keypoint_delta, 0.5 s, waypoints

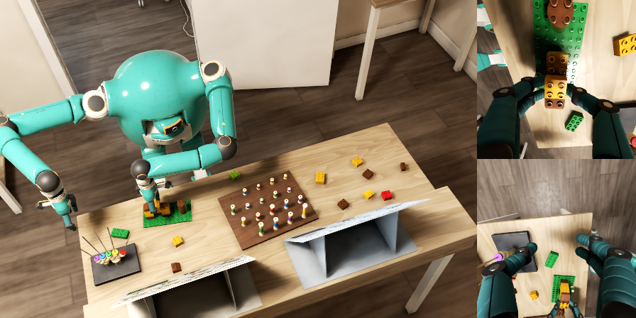R -689 1448 870, 0 100 0, -27 0 96, 60, tips 0 -39 145, 12 38 146, -12 38 147. L -415 1522 961, 0 100 1, 14 1 -99, 25, tips 0 20 144, 12 -22 146, -12 -22 145. Base. Camera 2362, -5 79 61, 100 6 0

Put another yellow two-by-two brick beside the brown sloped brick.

R500500500500499494500500503t500499500i500500500m500500500 L500500500503500482497500518t500511501i500492500m500492500 B500500500
